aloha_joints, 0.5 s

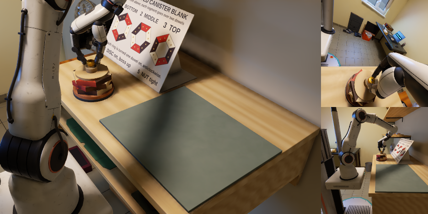R joints -36 18 91 2 104 -148, 384 379 127, -1 -1 -100, -81 59 0, 10, tips 21 43 177, 23 86 178, 9 63 99, -14 59 89, -30 57 80. Torso joints 428. Base. Camera -53 -600 661, 50 65 -57, 80 -60 2
[-0.620, 0.314, 1.584, 0.037, 1.818, -2.577, 0.07, 0.021, 0.043, 0.177, 0.023, 0.086, 0.178, 0.009, 0.063, 0.099, -0.014, 0.059, 0.089, -0.030, 0.057, 0.080, 0.428, 0.000, 0.000, 0.000]

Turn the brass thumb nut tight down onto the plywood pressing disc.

[-0.620, 0.312, 1.586, 0.036, 1.818, -2.575, 0.10, 0.008, 0.042, 0.177, 0.037, 0.087, 0.177, 0.009, 0.063, 0.098, -0.014, 0.059, 0.088, -0.030, 0.058, 0.080, 0.428, 0.000, 0.000, 0.000]
